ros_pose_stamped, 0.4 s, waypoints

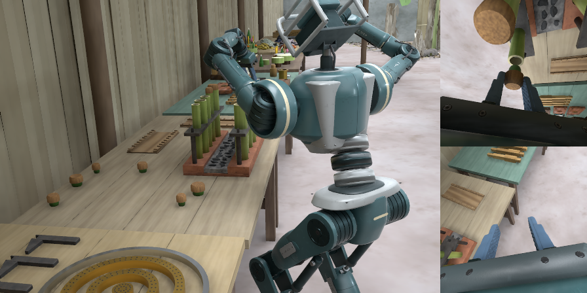R 483 -427 1138, 70 -20 -68, -21 -98 6, 50. L 569 -94 1041, 14 -48 -86, 96 28 1, 30. Base. Camera -1023 1050 1350, 81 -50 -30, -53 -84 -5
right_pose: {position: {x: 0.4833, y: -0.4268, z: 1.1384}, orientation: {x: 0.913, y: -0.085, z: 0.392, w: 0.071}}
right_gripper: {position: 0.0505}
left_pose: {position: {x: 0.5687, y: -0.0941, z: 1.0410}, orientation: {x: 0.581, y: 0.771, z: -0.154, w: 0.210}}
left_gripper: {position: 0.0302}
base: {forward: 0.0000, left: 0.0000, turn_left: 0.000}

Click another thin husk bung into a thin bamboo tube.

right_pose: {position: {x: 0.4839, y: -0.4274, z: 1.1384}, orientation: {x: 0.913, y: -0.086, z: 0.392, w: 0.071}}
left_pose: {position: {x: 0.5687, y: -0.0941, z: 1.0210}, orientation: {x: 0.582, y: 0.771, z: -0.154, w: 0.210}}
left_gripper: {position: 0.0002}
base: {forward: -0.0001, left: 0.0001, turn_left: -0.001}
